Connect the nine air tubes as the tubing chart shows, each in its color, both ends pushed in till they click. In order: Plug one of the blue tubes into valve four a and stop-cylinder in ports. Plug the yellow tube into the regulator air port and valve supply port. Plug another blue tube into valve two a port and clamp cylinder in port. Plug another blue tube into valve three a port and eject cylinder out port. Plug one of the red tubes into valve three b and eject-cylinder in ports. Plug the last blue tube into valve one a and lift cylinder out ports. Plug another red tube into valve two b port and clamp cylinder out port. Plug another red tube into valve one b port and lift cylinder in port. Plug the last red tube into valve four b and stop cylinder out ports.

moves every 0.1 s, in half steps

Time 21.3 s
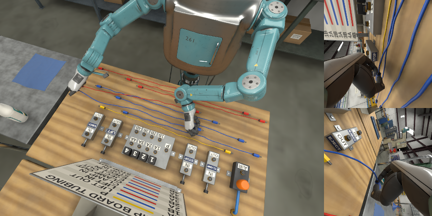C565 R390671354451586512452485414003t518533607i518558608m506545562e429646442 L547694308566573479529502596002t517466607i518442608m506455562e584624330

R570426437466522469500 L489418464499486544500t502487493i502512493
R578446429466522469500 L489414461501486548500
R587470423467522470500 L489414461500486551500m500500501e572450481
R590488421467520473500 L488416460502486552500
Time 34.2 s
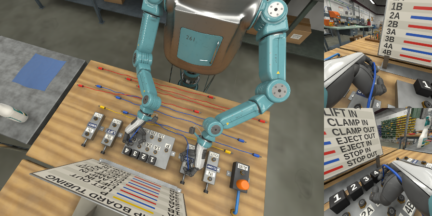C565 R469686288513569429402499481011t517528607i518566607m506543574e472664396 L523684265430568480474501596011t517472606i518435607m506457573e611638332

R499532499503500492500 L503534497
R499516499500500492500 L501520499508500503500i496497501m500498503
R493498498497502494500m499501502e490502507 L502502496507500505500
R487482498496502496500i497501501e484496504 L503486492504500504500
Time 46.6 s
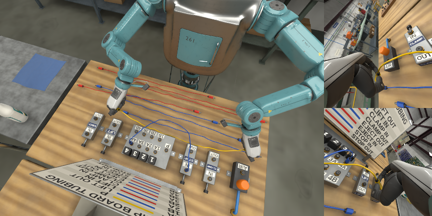C565 R451663321484598493442485420002t518535606i519557608m506545562e439646405 L592672280524597502479503598002t517466606i518442608m506455563e641607332

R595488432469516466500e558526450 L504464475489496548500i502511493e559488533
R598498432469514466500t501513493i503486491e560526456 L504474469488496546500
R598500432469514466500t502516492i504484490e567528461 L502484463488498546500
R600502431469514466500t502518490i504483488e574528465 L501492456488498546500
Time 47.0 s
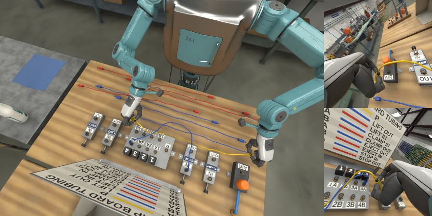C565 R472661306507596471430485430002t518535606i518557608m506545563e452651395 L591666273490599494476503597002t517466606i518442608m506455563e652606339

R600502431469516466500t502520488i504481486e577526468 L502500452489496548500t502487493i503513492
R600504431469516466500t503522486i505479484e579522471 L504506453489496548500t502484491i503515490
R599508434468514467500e579522477 L503514459488498546500t503482489i504517488
R593520439466514466500e580524490 L503526468488498546500t503480488i504519487
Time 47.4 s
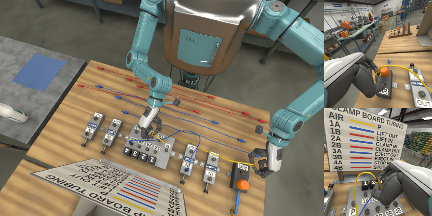C565 R494662291525582449419489442001t518535605i519557608m506545563e469656388 L590667263457589486473502596002t517466606i519442608m506455563e657610343

R582542444466516463500e576530504 L500538476488496546500t503478486i504521484
R556576460468516464500e560538524 L501550483488496543500t504477485i505522484
R532600479472514469500e543542539 L501558489490498536500
R513588494481508482500e525532534 L499550496493500522500
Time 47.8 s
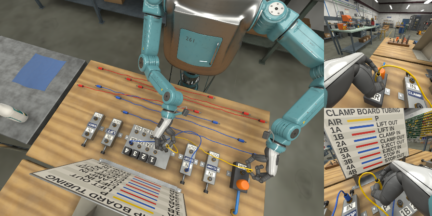C565 R507675281536561430412499453001t518535606i519557608m506545563e482663391 L590676259433571479470500595002t518466607i518442608m506455563e658618345

R504560499490502492500 L499536499t502480487i504519486m500499499
R499530501t502520488i505480485 L500518500t501484490i503515489m500499498
Rt501516491i504483488m500501499 Lt501488493i503512492
Rt500512494i503486491m500501498 Lt501489494i502511493
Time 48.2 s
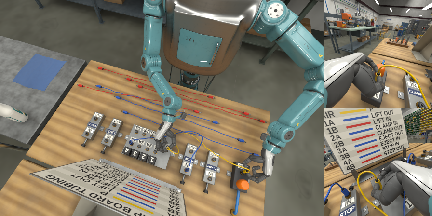C565 R508683281538557427411500454001t518535606i518557608m506545563e484665394 L590681259430568478470500596003t518466606i520442608m506454561e657622346

Rt500509496i502489493 L500500500m500500501
Rm501500500
Rm500499501
hold
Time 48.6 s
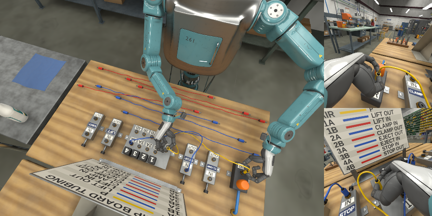C565 R508683281538557427411500454002t518534606i518557608m507546562e484665394 L590681259430568478470500596002t517465606i523443608m506454562e657622346

hold
hold
hold
hold
R499502499494502500500 L500502500506500503500
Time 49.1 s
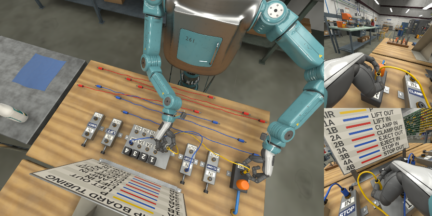C565 R508683281538557427411500454002t518534606i518557608m506545562e484665394 L590681259430568478470500596002t517465606i523443608m506454562e657622346

R496504498487502501500 L500502497510500505500t503490495
R493506498480500499500 L502504496513500505500
R492508500477500499500 L504504496515500505500
R494506500479500500500 L504502496513500505500
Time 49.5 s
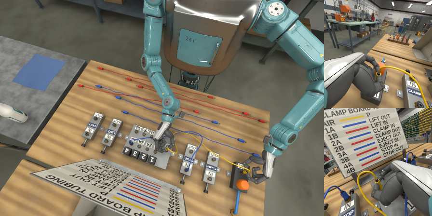C565 R506683280537547420411494455002t518534606i518557608m506545562e484667397 L590682258428567484471491595002t517465606i523443608m506454562e655618343

R497504500484500501500 L504500496508500503500
R499502499492500500500 L501500499506500500500
R500502500 L501500499503500500500
L500500500
